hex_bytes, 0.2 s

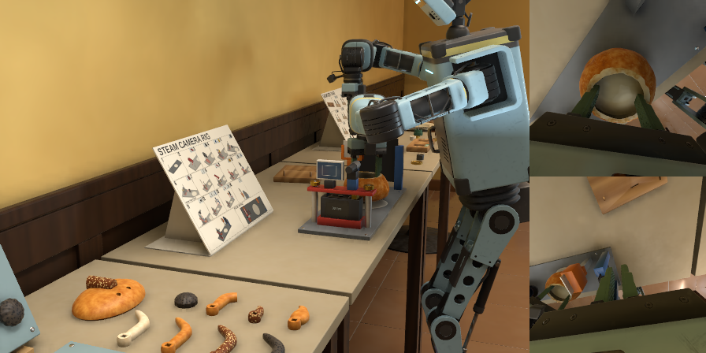R 303 281 2153, 0 100 0, 39 0 92, 14. L 310 430 1861, 0 100 2, 99 -1 12, 63. Base. Camera 1376, 0 22 97, 100 2 0

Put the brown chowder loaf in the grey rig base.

800800800800800800DFE7F27F78447FB81C801688800800800
